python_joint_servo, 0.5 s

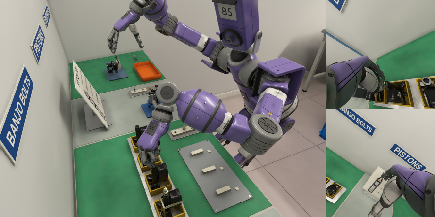R joints 154 27 -71 74 -101 103 -136, 586 -121 1182, 0 0 -100, 100 0 0, 96, tips 15 -12 123, 21 106 124, 4 106 125, -13 107 122. L joints 124 45 -70 92 49 -102 60, 626 281 950, -6 16 -98, -89 -46 -2, 7, tips 15 -36 124, 24 -59 126, 6 -56 125, -10 -43 56. Torso joints 281. Base. Camera 733 726 1491, -26 -76 -59, -94 35 -4
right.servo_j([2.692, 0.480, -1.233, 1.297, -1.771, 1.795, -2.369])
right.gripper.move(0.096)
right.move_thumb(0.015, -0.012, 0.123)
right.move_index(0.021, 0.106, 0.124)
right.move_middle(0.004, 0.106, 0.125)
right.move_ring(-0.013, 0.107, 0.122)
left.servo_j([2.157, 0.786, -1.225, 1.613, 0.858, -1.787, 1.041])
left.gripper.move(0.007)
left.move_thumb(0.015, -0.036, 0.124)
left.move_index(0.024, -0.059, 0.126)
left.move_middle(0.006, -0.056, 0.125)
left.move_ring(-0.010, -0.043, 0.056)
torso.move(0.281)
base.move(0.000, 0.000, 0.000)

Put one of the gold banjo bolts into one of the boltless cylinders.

left.servo_j([2.154, 0.785, -1.231, 1.621, 0.844, -1.790, 1.045])
left.gripper.move(0.000)
left.move_thumb(0.018, -0.050, 0.120)
left.move_index(0.022, -0.049, 0.122)
left.move_middle(0.006, -0.051, 0.123)
left.move_ring(-0.010, -0.042, 0.056)
